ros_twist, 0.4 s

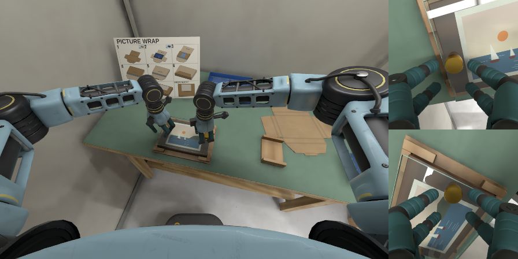R 451 -35 67, 0 0 -100, -97 -24 0, 38, tips 19 -27 131, 19 27 131, -19 26 131, -19 -26 131. L 481 140 67, 0 0 -100, -46 -89 0, 37, tips 18 26 132, 19 -27 131, -19 -26 131, -19 26 131. Base. Head 0 55. Camera 127 1 581, 57 0 -82, 0 -100 0

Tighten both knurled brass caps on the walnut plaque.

right_twist: {linear: {x: -0.014, y: -0.009, z: 0.001}, angular: {x: 0.00, y: 0.00, z: 0.86}}
right_gripper: {position: 0.038}
right_thumb: {thumb_x: 0.000, thumb_y: 0.000, thumb_z: 0.000}
right_index: {index_x: 0.000, index_y: 0.000, index_z: 0.000}
right_middle: {middle_x: 0.000, middle_y: 0.000, middle_z: 0.000}
right_ring: {ring_x: 0.000, ring_y: 0.000, ring_z: 0.000}
left_twist: {linear: {x: -0.003, y: -0.016, z: 0.000}, angular: {x: 0.01, y: -0.01, z: 0.86}}
left_gripper: {position: 0.037}
left_thumb: {thumb_x: 0.000, thumb_y: 0.000, thumb_z: 0.000}
left_index: {index_x: 0.000, index_y: 0.000, index_z: 0.000}
left_middle: {middle_x: 0.000, middle_y: 0.000, middle_z: 0.000}
left_ring: {ring_x: 0.000, ring_y: 0.000, ring_z: 0.000}
cmd_vel: {linear: {x: 0.000, y: 0.000}, angular: {z: 0.000}}
head: {pan: 0.00, tilt: 0.00}
